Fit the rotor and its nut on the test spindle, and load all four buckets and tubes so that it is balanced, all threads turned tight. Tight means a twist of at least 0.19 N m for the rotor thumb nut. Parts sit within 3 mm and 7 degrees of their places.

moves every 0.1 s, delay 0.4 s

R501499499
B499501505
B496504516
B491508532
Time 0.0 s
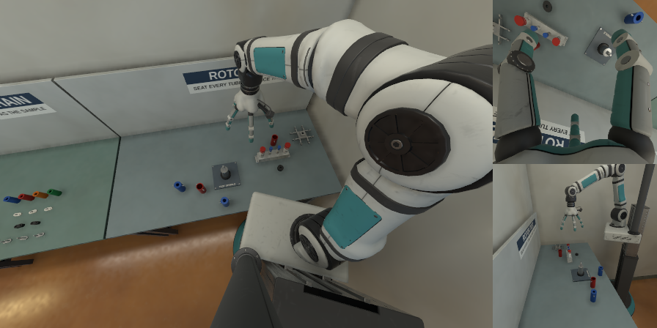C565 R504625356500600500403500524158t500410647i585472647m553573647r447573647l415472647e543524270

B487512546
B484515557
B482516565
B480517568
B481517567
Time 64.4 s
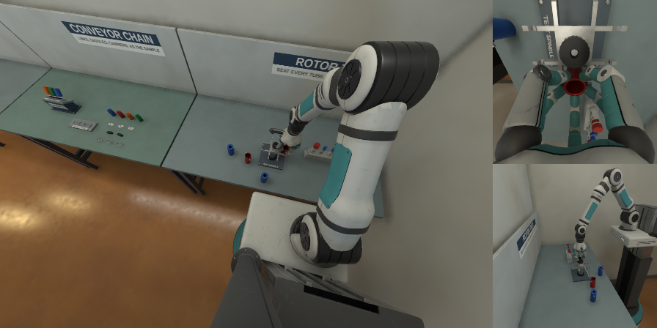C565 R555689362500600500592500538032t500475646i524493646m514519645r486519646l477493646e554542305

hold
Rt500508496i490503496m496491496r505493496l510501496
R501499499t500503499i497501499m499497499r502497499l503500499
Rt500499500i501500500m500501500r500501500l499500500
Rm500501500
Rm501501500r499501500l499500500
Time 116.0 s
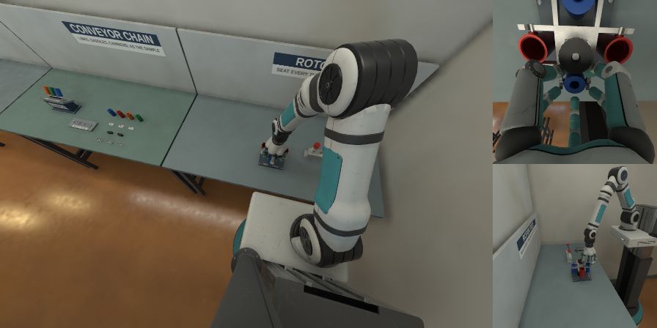C565 R537692352500600501536501407053t500464647i533490647m520528646r480527646l468490647e545540303

R511466501500496500500t500507499i493501499m498497500r502497500l504501500
R521466503500491500500t500507497i490502497m497496499r503496498l506502498
R535480507500485500500t500503499i496500499m500500501r501500500l501500500
R547497510500480500500t500501500i498500500m499499501r501499501l501500501
R552506511499478499500t500503499i496501498m498497499r502497499l504501499
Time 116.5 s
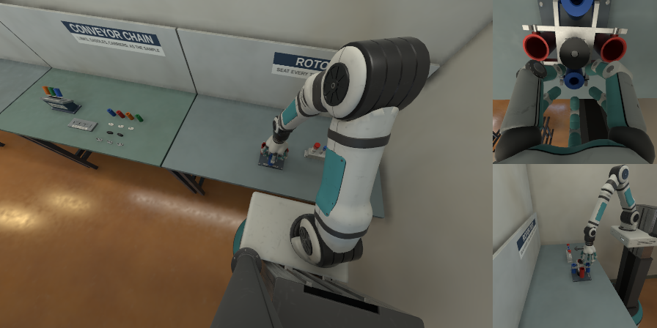C565 R538686352500600501536501407053t500464648i537490648m520528646r480527646l468490647e546537298

R552507512500478499500t500501500i499500500m499499500r500500501l501500500
R551507511500478500500m500499500r499500500l499500500
R551507511500477500500r499501501
R551507511501477499500
R550507511501478499500
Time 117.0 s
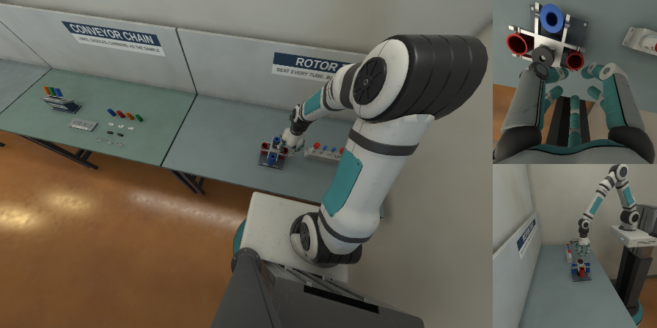C565 R558679356500600500562500422044t500470646i529491646m518525647r483524646l472491647e555534295

R547506510500479499500
R542505509500481499500
R531504506501487499500
R519502503501492500500
R508500501500496500500
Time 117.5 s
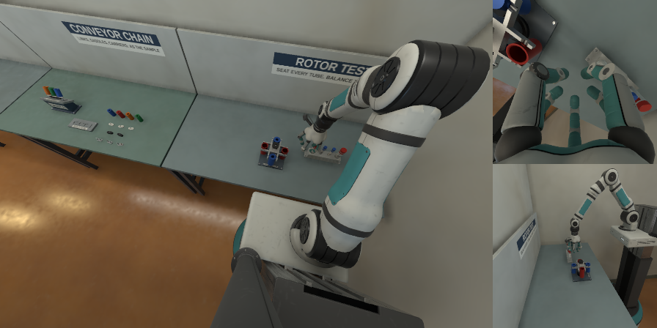C565 R588684363499600500591501458044t500471646i528491646m518524647r482524647l471491647e571542303

R502499500
hold
hold
hold
hold
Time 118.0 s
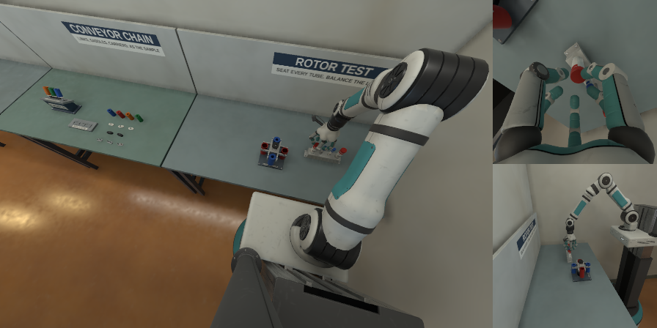C565 R600685366499600500597501475044t500471646i528491646m518524647r482524647l471491647e575545305

hold
hold
hold
hold
hold
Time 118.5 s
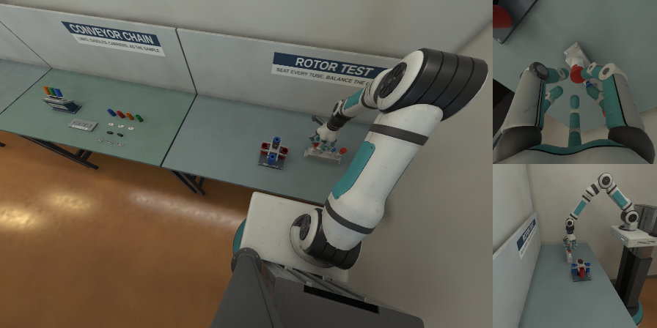C565 R600685366500600500597500475044t500471646i528491646m518524647r482524647l471491647e575545305

hold
hold
hold
hold
hold
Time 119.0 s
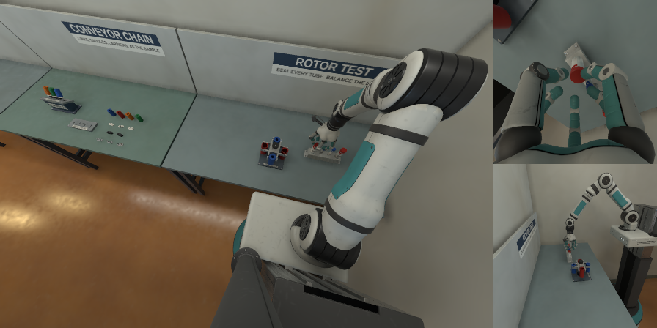C565 R600685366500600500597500475044t500471646i528491646m518524647r482524647l471491647e575545305

hold
hold
hold
hold
hold
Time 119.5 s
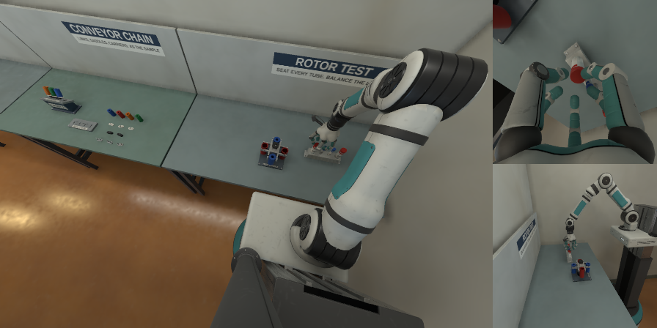C565 R600685366500600500597500475044t500471646i528491646m518524647r482524647l471491647e575545305

hold
hold
hold
hold
hold
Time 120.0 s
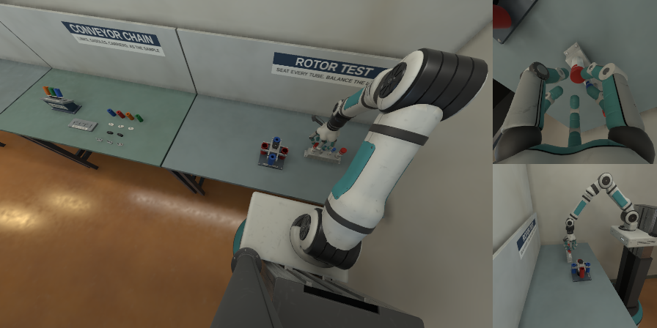C565 R600685366500600500597500475044t500471646i528491646m518524647r482524647l471491647e575545305

hold
hold
hold
hold
hold
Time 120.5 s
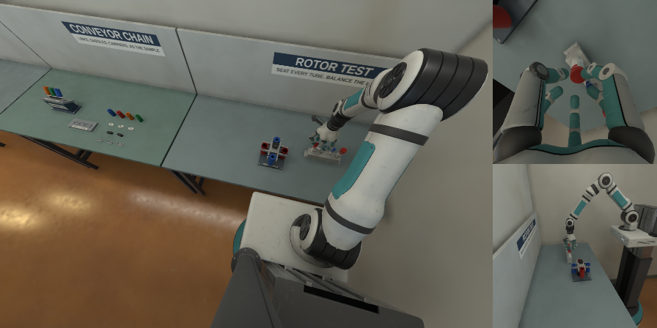C565 R600685366500600500597500475044t500471646i528491646m518524647r482524647l471491647e575545305

hold
hold
hold
hold
R501507504
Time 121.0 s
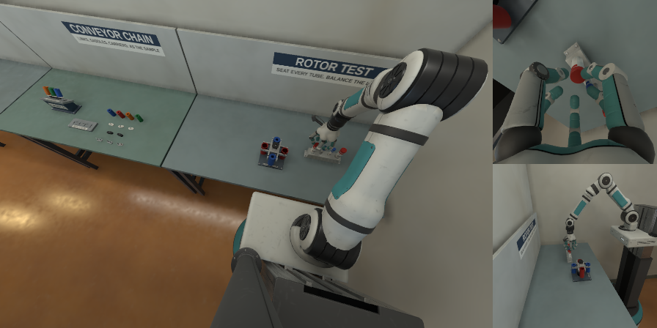C565 R600685366500600500597500475044t500471646i528491646m518524647r482524647l471491647e575545305

R501514508t500501500i499501500m499499500r501498500l502500500
R500516505t500504500i495502500m497496500r504496500l505501500
R500513501t500508500i492503500m495493500r505493500l508503500
R500507499i495502500r504496500l505502500
Ri495502500r503495500l505502500
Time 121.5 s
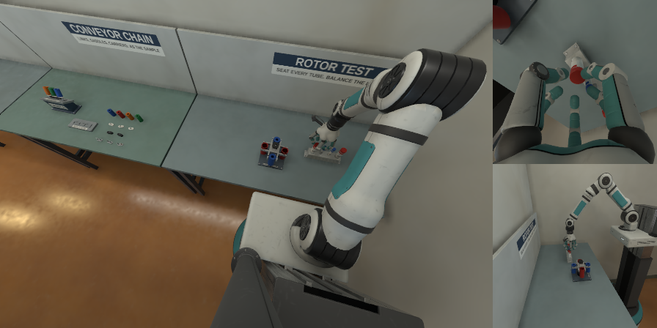C565 R600687367500600500597500475044t500471646i528491646m518524647r482524647l471491647e576546306

Rt500501500i499500499m499499499r501498499l501500499
Rt500503498i494502497m496495497r504494497l506502497
Rt500508496i489504494m493490494r508490493l511504494
Rt500510495i486505493m491488493r509488492l514505493
Ri487504493
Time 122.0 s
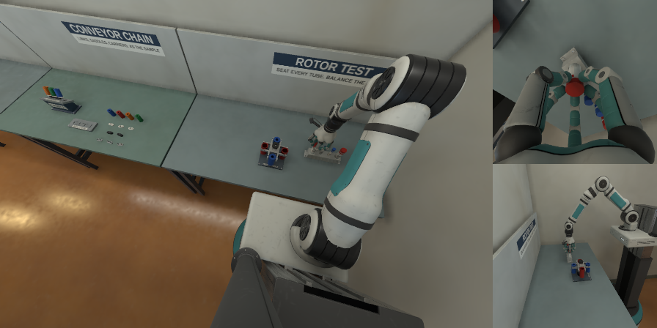C565 R600693369500600500597500475029t500478647i522493647m514518647r487519647l478493647e577550309

hold
hold
Rl513504493
hold
hold
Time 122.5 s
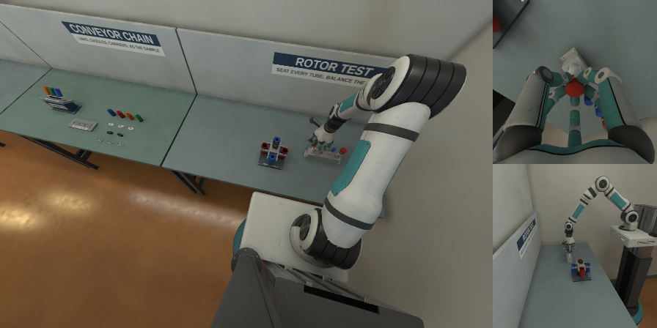C565 R600693369500600500597500475026t500479646i520494646m513517646r488517646l480494646e577550309

R500488499
R500476498
R500470498
R498468498
R489464499l513503494
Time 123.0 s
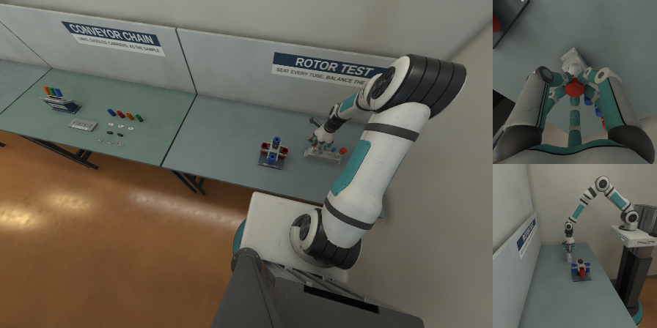C565 R600692369500600500597500475026t500479646i520494646m513517646r488517646l480494646e576549308

R477463500
R463468499
R454475499
R450478499
R449479500
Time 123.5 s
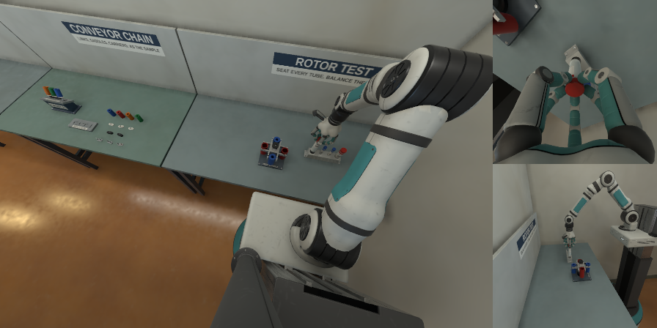C565 R596674369500600501597500475026t500479646i520494646m513517646r488517646l480493646e570539299

R450479499
R450479499
R450479499
R450480499
R449484499
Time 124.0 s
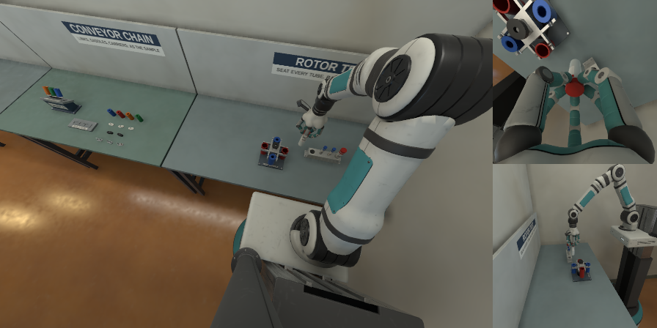C565 R570661369500600500597500475026t500479646i520494646m513516646r488517646l480493646e558532291

R449491499
R453506499
R460519499
R476525499
R492524499
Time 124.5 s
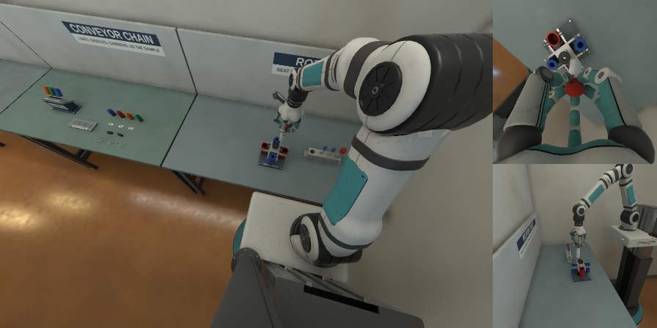C565 R542652369500600500597500475026t500479646i520494646m513516646r488517646l480493646e548530286

R500514499
hold
R501499498
Rt500510495i488503494m493489494
hold
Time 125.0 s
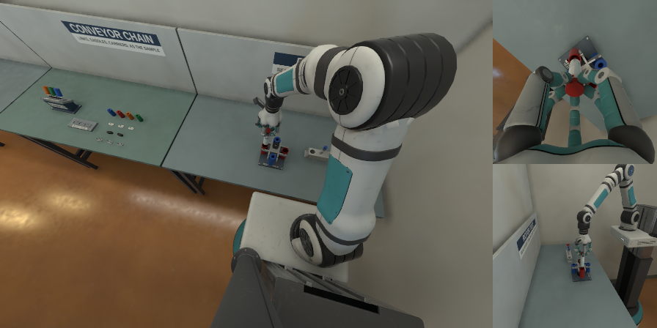C565 R527661369500600500597500475026t500479646i520494646m513516646r488517646l480493646e544533293

hold
hold
hold
hold
hold
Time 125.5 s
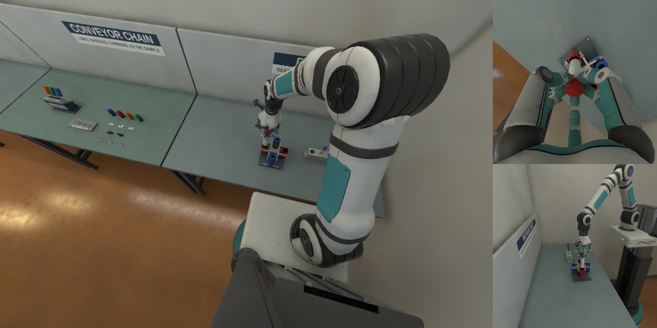C565 R527663369500600500597500475026t500479646i520493646m513516646r488517646l480493646e544534293

hold
hold
hold
hold
hold
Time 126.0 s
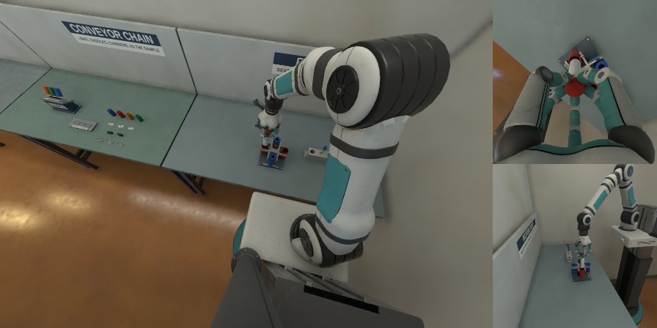C565 R527663369500600500597500475026t500479646i520493646m513516646r488517646l480493646e544534293

hold
hold
hold
hold
hold
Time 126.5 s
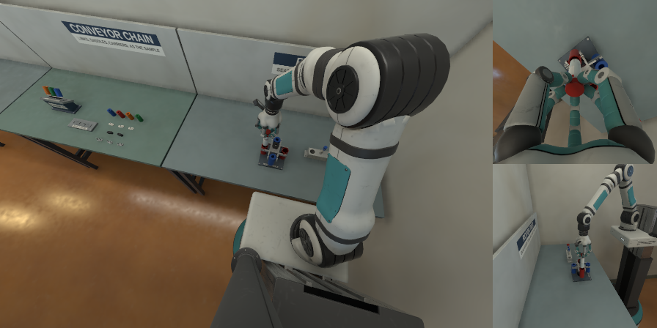C565 R527663369500600500597500475026t500479646i520493646m513516646r488517646l480493646e544534293

hold
hold
Rt500511494r507489494l513502494
hold
hold
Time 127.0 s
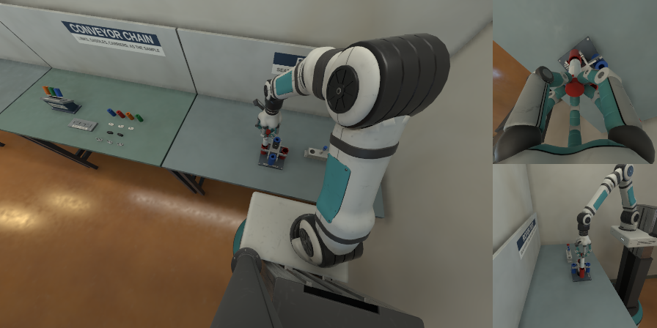C565 R527663369500600500597500475026t500479646i520493646m513516646r488517646l480493646e544534293

hold
hold
hold
hold
hold
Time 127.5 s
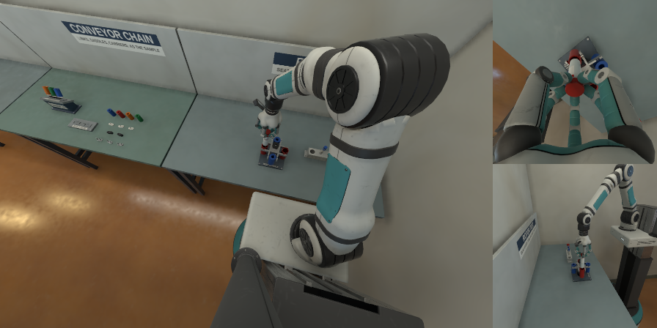C565 R527663369500600500597500475026t500479646i520493646m513516646r488517646l480493646e544534293

hold
hold
hold
hold
hold
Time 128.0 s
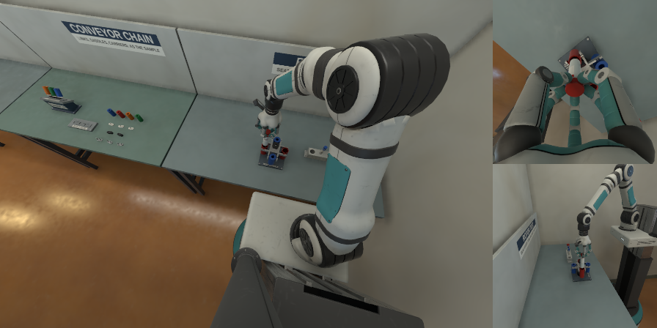C565 R527663369500600500597500475026t500479646i520493646m513516646r488517646l480493646e544534293

R500506499
R500513499
R500515499
R500516499
R500521498
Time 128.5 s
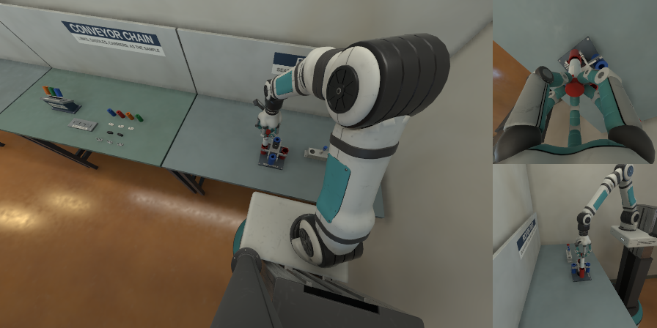C565 R527663370500600500597500475026t500479646i520493646m513516646r488517646l480493646e543534294

R501526497
R501527497
R500525497
R500518498
R501511498
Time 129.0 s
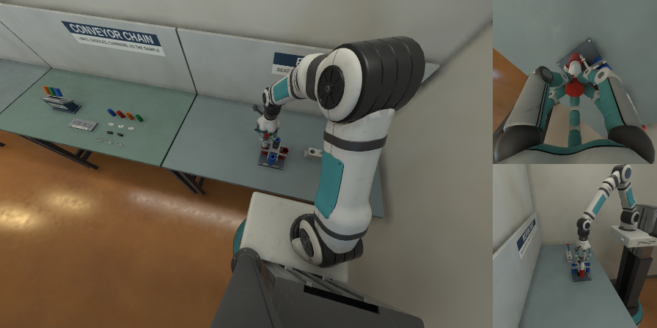C565 R527674369500600500597500475026t500479646i520493646m513516646r488517646l480493646e542539301

hold
R501500499
hold
hold
hold
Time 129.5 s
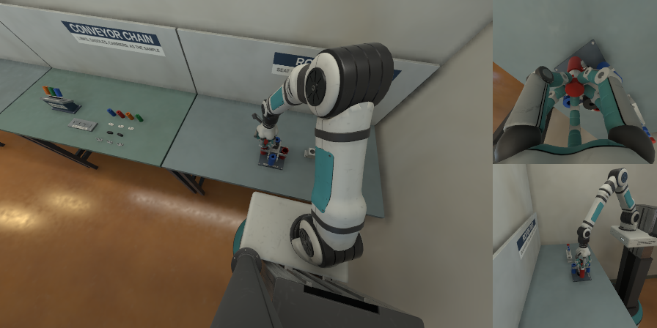C565 R527685369500600500597500475026t500479646i520493646m513516646r488517646l480493646e541543305

hold
hold
hold
hold
hold
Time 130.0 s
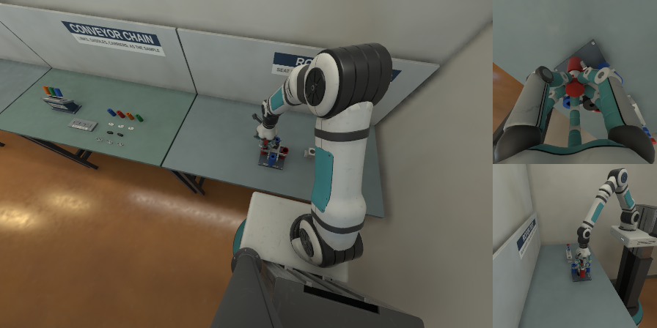C565 R527685369500600500597500475026t500479646i520493646m513516646r488517646l480493646e541543306

hold
hold
hold
hold
hold
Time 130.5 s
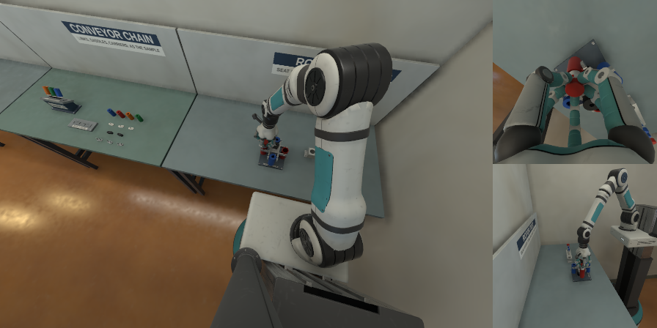C565 R527685369500600500597500475026t500479646i520493646m513516646r488517646l480493646e541543306

hold
Ri488502494m492489493r508490493
hold
hold
hold
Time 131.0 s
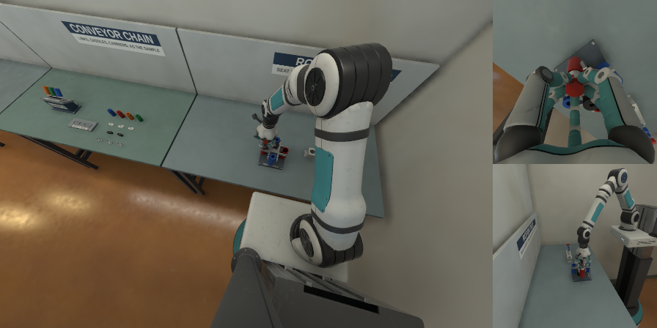C565 R527685369500600500597500475026t500479646i520493646m513516646r488517646l480493646e541543306

hold
hold
hold
hold
hold
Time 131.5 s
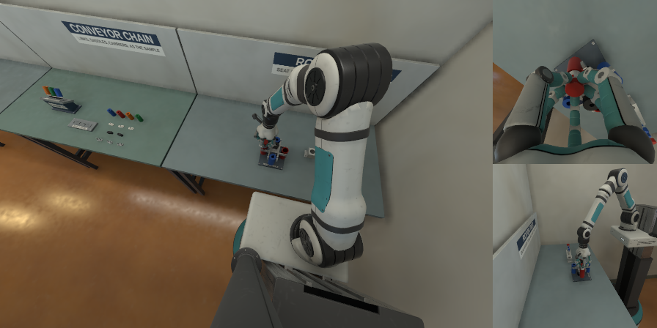C565 R527685369500600500597500475026t500479646i520493646m513516646r488517646l480493646e541543306

hold
hold
hold
hold
hold
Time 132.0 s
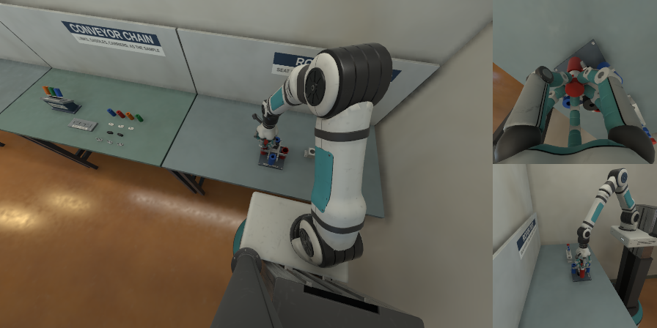C565 R527685369500600500597500475026t500479646i520493646m513516646r488517646l480493646e541543306

hold
hold
Rt500510495i490503495m493491494r506491495l512502494
Rt500505498i495501498m497496498r503496498l505501498
R500499499t500499500i500499500m500500501r500501500l500500501
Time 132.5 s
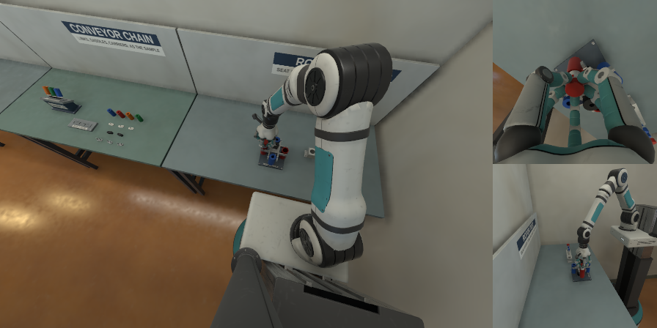C565 R527685369500600500597500475026t500479646i520493646m513516646r488517646l480493646e541543306

Rm501500500l499500500
R501499498t500499500i501500500m500500499r500501500
Rm500501499r499500499l499500499
R501499499t500498500i502500500m501502500r499501500l498499500
Rt500494500i506498500m504506500r496505500l494498500
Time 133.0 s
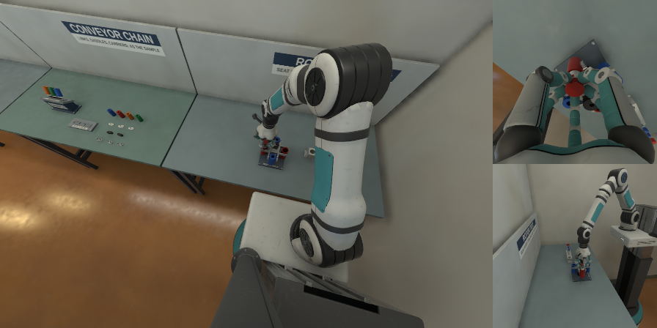C565 R527685369500600500597500475027t500478646i521493646m513517646r487518646l479493646e541543306

Rt500493500l494498500
Rt500496500
hold
Rm500501501r499501501
hold
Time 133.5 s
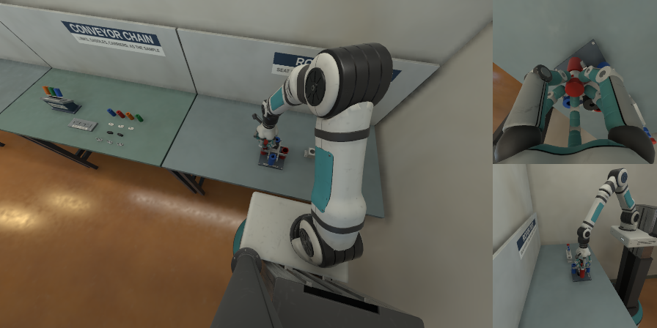C565 R527685369500600500597500475036t500473646i525492646m516521646r485521646l475492646e541543305

Ri501500500
hold
hold
hold
hold
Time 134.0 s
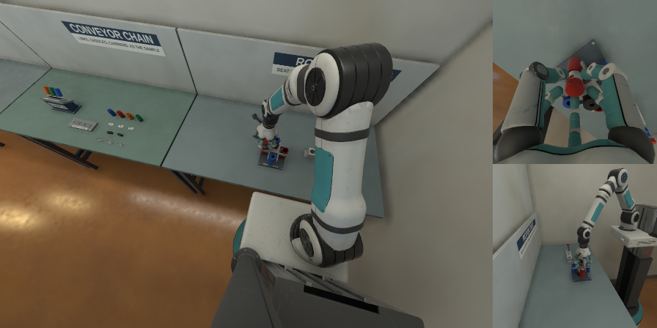C565 R527685369500600500597500475043t500470646i528491646m518524647r483524647l472491646e541543306

hold
hold
hold
R501487499
R504475498i499500501m499498500r502498500
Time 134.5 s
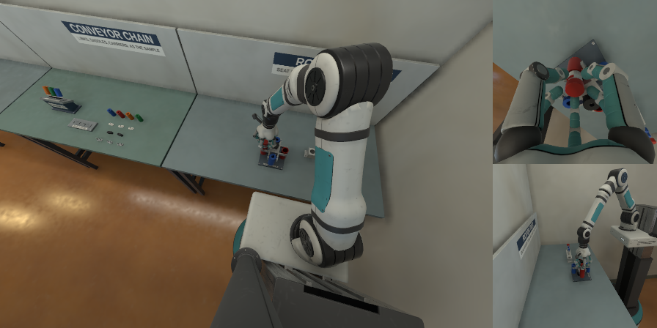C565 R527685369500600500597500475043t500470646i528491646m518524647r482524647l472491646e541543306

R518474497t500504501i496501501m497496500r504495500l504501501
R533481497m497496500
R544493498t500505500i495502499
R549503497t500502499i496502499m498497499r502497499l503501499
R550507497t500506497i491503496m495493496r505493496l508503496
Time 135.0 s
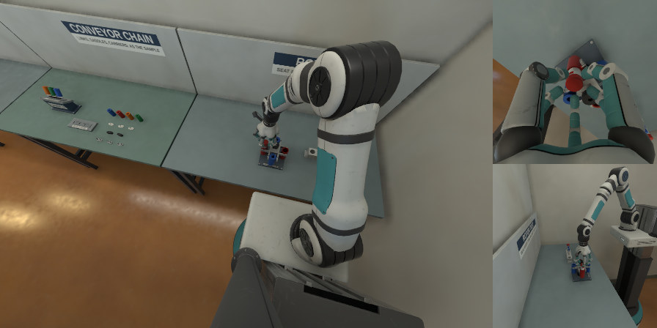C565 R528678369500600500597500475042t500471646i528491647m517523647r483523647l472491646e543539301

R549507497t500501499i499500499m499499499r501499499l502501499
R549507496t500504499i496501498m497496498r503496498l505502498
R550508496t500505498i493502497m495494497r504494497l508503497
R550508496t500508496i489504494m493491494r507491494l512504494
R550507497t500497502i504499503m503504503r496505503l496499503
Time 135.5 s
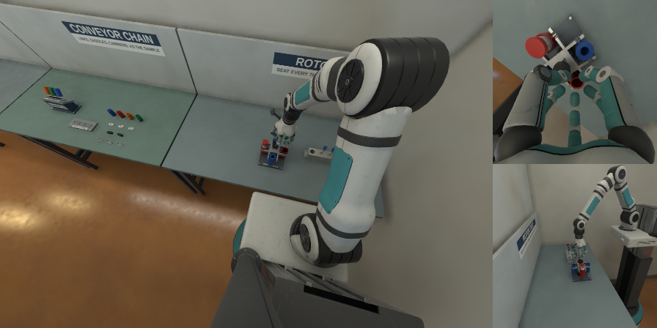C565 R553677368499600500597501475026t500478645i520494645m512517645r489516645l479493645e554538300

R550507497r494508504l492497504
R550508496i509497505m506508505
R550507496
R549507497
R545506497
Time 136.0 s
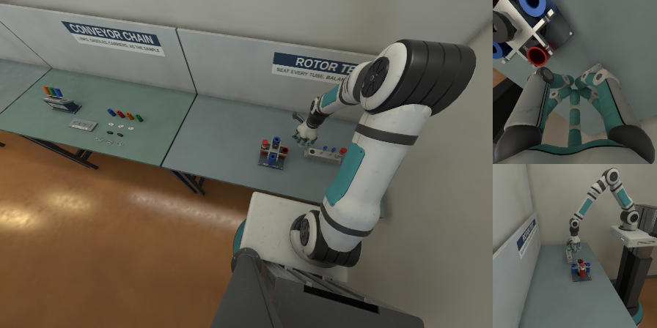C565 R580682366499600500597501475018t500481644i516495644m510513644r491513644l484495644e567541303

R539506497
R528504498
R517502498
R508500498
hold
